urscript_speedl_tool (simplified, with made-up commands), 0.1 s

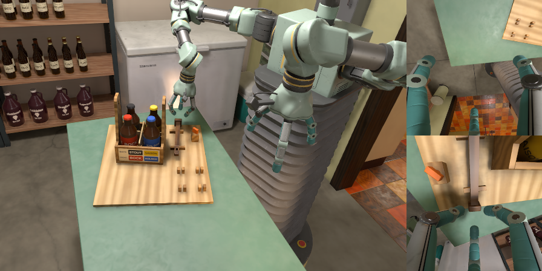R -33 758 1155, -12 99 0, -87 -11 48, 40, tips 0 -28 147, 24 14 147, -24 14 146. L 213 449 579, 0 100 1, -71 0 70, 142, tips 0 82 147, 71 -41 147, -71 -41 147. Base. Camera 860, 5 61 79, 100 -8 0

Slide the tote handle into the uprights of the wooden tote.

right: speedl(in_tool([-0.001, -0.004, 0.005, 0.00, 0.00, 0.00]), a=5)
right: rq_move(183)
right: set_thumb([0.000, 0.000, 0.000])
right: set_index([0.000, 0.000, 0.000])
right: set_middle([0.000, 0.000, 0.000])
left: speedl(in_tool([0.000, 0.000, 0.000, 0.00, 0.00, 0.00]), a=5)
left: rq_move(0)
left: set_thumb([0.000, 0.000, 0.000])
left: set_index([0.000, 0.000, 0.000])
left: set_middle([0.000, 0.000, 0.000])
set_base([0.000, 0.000, 0.00])
